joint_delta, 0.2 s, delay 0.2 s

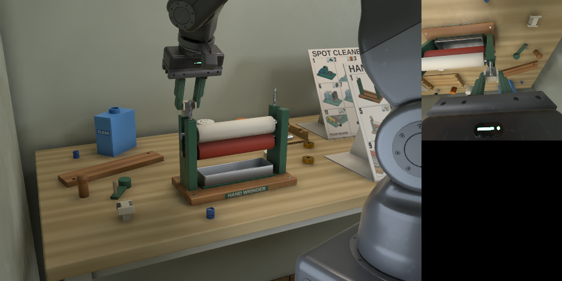R joints -19 23 104 -21 36 50, 532 51 1032, 36 -10 -93, 27 96 0, 29. Torso joints 482. Base. Camera -160 549 1230, 74 -60 -32, -63 -78 0

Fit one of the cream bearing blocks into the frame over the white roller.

R502521517479463523471 B500500500
